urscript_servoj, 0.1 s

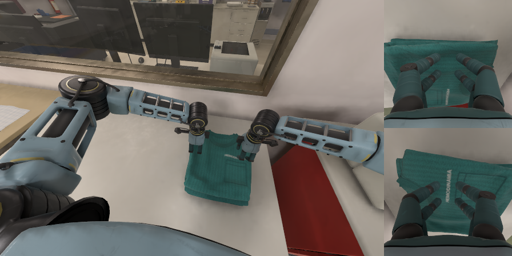R joints 91 39 -107 105 -99 72 63, 465 -128 143, 9 1 -100, -99 -9 -9, 27, tips 19 -22 131, 19 21 131, -19 21 131, -19 -21 131. L joints 92 31 -108 106 -99 72 82, 445 82 142, 9 1 -100, 99 9 9, 27, tips 19 22 131, 19 -21 131, -19 -22 131, -19 21 131. Torso joints 714. Base. Head 15 50. Camera 129 19 659, 62 17 -77, 26 -97 0
servoj([1.5901, 0.6798, -1.8654, 1.8400, -1.7203, 1.2484, 1.0972]) # right
rq_move(194) # right
set_thumb([0.019, -0.022, 0.131]) # right
set_index([0.019, 0.021, 0.131]) # right
set_middle([-0.019, 0.021, 0.131]) # right
set_ring([-0.019, -0.021, 0.131]) # right
servoj([1.6071, 0.5396, -1.8864, 1.8452, -1.7213, 1.2621, 1.4312]) # left
rq_move(193) # left
set_thumb([0.019, 0.022, 0.131]) # left
set_index([0.019, -0.021, 0.131]) # left
set_middle([-0.019, -0.022, 0.131]) # left
set_ring([-0.019, 0.021, 0.131]) # left
set_torso([0.714])
set_base([0.000, 0.000, 0.0000])
set_head([0.2624, 0.8728])

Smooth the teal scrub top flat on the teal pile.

servoj([1.5764, 0.6389, -1.8501, 1.7158, -1.6717, 1.2591, 1.0110]) # right
rq_move(195) # right
set_thumb([0.018, -0.021, 0.132]) # right
servoj([1.5899, 0.5059, -1.8669, 1.7237, -1.6712, 1.2632, 1.3279]) # left
set_thumb([0.019, 0.023, 0.131]) # left
set_index([0.019, -0.022, 0.131]) # left
set_ring([-0.019, 0.022, 0.131]) # left
set_head([0.2602, 0.8723])
